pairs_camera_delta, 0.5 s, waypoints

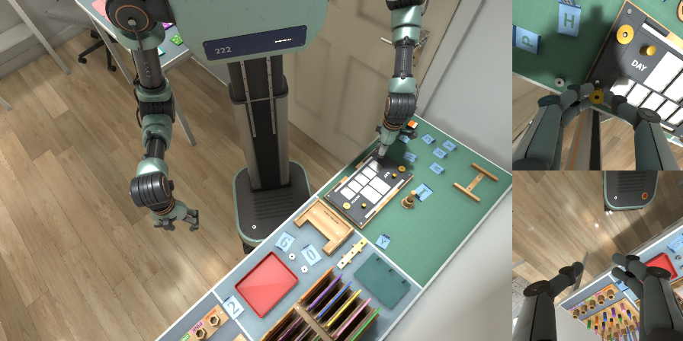R -213 158 935, 10 49 87, 99 -15 -2, 41, tips 0 -30 145, 12 28 147, -12 28 147. L 439 -71 1150, 10 49 86, -39 82 -42, 13, tips 0 16 145, 12 -13 146, -12 -14 146. Base. Camera 1069, -10 -49 -87

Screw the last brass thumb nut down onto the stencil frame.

R: position x=+0 y=+0 z=+0 grip=+1 thumb thumb_x=+0 thumb_y=+0 thumb_z=+0 index index_x=+0 index_y=+0 index_z=+0 middle middle_x=+0 middle_y=+0 middle_z=+0 | L: position x=+11 y=+12 z=+11 rotation rx=+0.7 ry=-0.3 rz=+0.1 grip=-13 thumb thumb_x=+0 thumb_y=-12 thumb_z=-5 index index_x=+0 index_y=+9 index_z=-4 middle middle_x=+0 middle_y=+10 middle_z=-3 | base forward=+0 left=+0 turn_left=+0.0
